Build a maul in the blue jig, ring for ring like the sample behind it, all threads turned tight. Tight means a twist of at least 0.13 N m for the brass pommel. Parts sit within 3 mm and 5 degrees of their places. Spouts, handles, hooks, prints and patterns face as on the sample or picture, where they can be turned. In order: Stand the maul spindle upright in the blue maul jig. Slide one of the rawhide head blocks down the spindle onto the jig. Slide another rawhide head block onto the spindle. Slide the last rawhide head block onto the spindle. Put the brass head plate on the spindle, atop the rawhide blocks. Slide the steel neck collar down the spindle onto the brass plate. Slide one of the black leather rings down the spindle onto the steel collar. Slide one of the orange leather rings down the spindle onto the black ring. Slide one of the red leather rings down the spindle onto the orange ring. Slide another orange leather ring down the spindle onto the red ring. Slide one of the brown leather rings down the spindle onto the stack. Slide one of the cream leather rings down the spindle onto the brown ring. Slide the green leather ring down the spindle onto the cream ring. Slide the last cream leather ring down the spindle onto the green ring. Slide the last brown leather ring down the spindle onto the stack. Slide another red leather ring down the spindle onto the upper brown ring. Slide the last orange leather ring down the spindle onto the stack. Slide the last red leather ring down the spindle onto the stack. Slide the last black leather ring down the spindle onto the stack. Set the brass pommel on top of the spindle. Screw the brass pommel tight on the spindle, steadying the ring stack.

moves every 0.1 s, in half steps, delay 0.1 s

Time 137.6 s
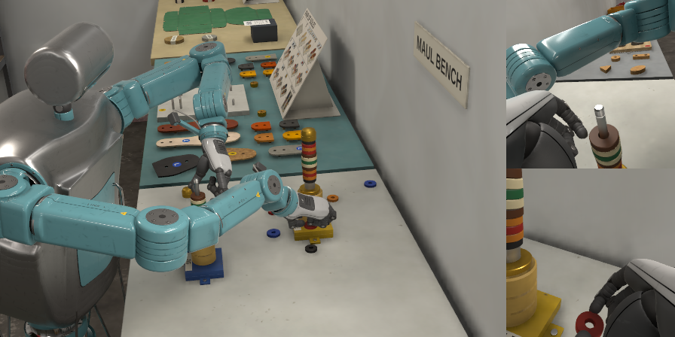C526 R522708607501587550600498503014t518526607i518565608m506545563e452662525 L464684599461587468438501578031t515485609i516423609m507456568e466640706

R432454475500492502500t500507497i502490496e481470440 L551490586e440514563
R434454475500490502500e478470443 L572492577502506502500m499501502
R434456473500490502500e476472447 L587502560502510502500
R434456475500492502500e474474449 L593512545502510500500m500500501
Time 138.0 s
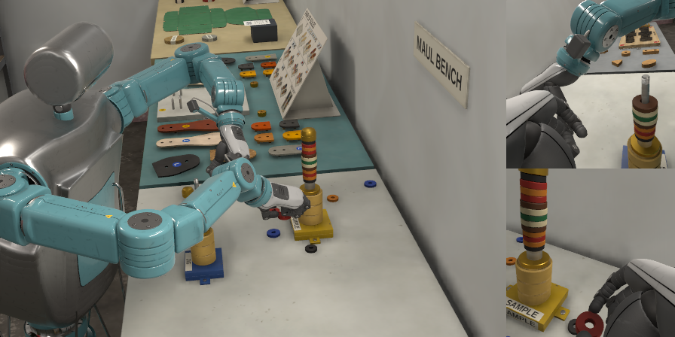C526 R506697601497587550600498509014t517526607i518565608m506545563e448657511 L476683617461586468438500578032t516486608i516421609m506456573e454644718

R434454475500492502500e475474455 L579516529502508500500
R434452475500492502500e473472455 L557516514500506500500
R434454475500492502500e472474458 L529510506
R434454475500492500500e468474458
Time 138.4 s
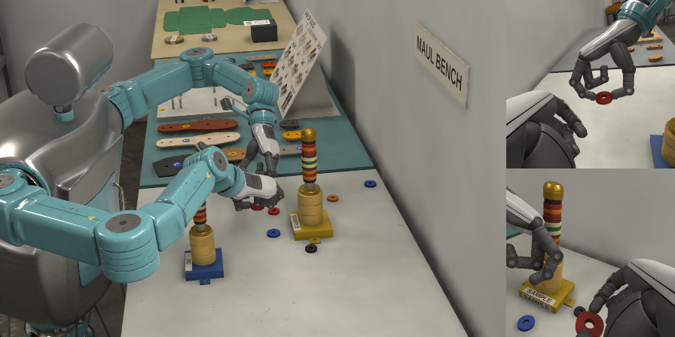C526 R492687595495587550599498514014t517526607i518565609m506545563e443651501 L491687622459586471442500581032t516486608i516421609m506456574e457646716

R432454475500490500500e466472460 L500498500502500498500
R432454477500490502500
R434456479500492502500
R437456483500492502500
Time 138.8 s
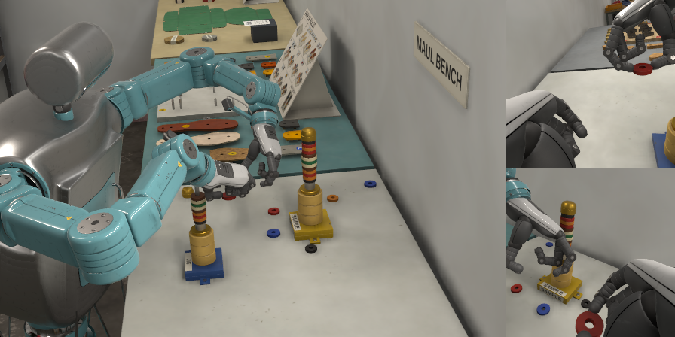C526 R477677590492586550598498520014t517526607i518565609m506545563e435646492 L491687622459587471442500582032t516486608i516421609m506456574e457646716

R444460490498494502500 L500500500
R453466497498494500500
R465474507t501506497i501492496m500501499
R476482514t500503498i500494497
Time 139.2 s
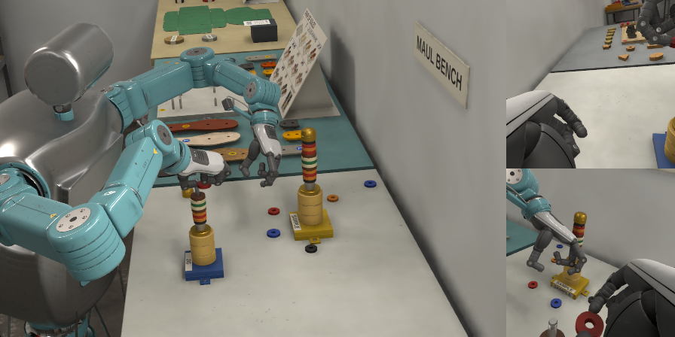C526 R466669588490587549597498524014t517526607i518565609m506545563e430641488 L491687622459587471442500581032t516486608i516421609m506456574e457646716

R490490512500498502500t500502498i500495497m501500500
Rm500499501
R500500500
Rm500500501
